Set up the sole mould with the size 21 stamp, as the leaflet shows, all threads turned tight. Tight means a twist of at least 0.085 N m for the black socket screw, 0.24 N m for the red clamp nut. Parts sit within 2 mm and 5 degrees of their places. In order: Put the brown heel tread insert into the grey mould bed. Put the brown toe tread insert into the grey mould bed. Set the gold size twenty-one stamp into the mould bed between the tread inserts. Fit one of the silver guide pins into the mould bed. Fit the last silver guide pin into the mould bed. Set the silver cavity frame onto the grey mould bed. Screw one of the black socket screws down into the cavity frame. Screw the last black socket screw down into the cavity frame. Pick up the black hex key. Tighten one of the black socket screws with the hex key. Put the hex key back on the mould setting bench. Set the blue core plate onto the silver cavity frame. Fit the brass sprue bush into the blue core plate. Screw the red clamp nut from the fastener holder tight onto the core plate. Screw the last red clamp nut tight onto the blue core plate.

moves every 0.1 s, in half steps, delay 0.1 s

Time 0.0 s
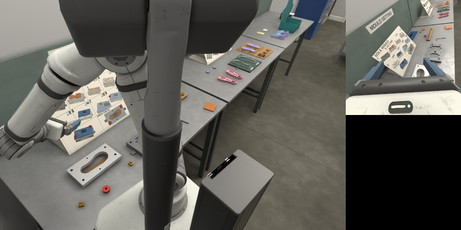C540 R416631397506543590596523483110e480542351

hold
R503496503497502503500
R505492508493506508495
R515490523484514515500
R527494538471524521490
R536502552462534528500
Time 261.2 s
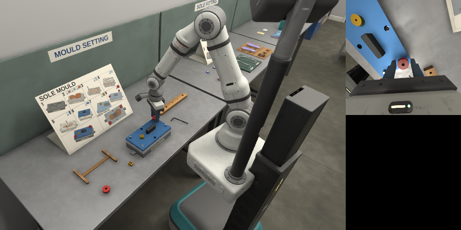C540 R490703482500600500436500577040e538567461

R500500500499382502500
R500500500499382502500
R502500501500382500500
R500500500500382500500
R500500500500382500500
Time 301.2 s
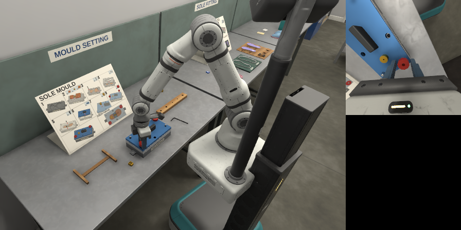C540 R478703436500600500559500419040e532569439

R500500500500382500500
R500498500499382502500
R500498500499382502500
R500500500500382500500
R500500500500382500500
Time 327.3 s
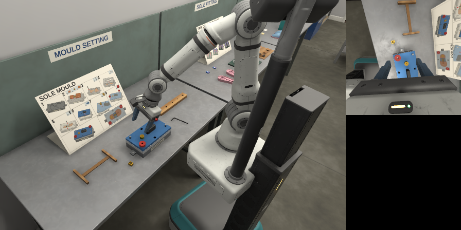C540 R476673435469595498429478567070e564556440

hold
hold
hold
hold
hold
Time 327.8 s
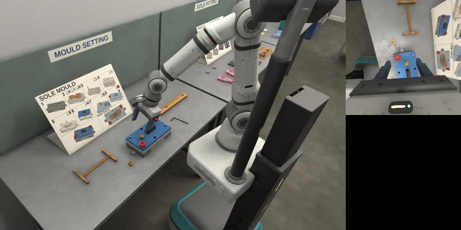C540 R476673435469595498429478567070e564556440

hold
hold
hold
hold
hold
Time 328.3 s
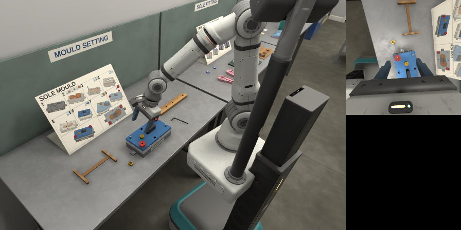C540 R476673435469595498429478567070e564556440

done
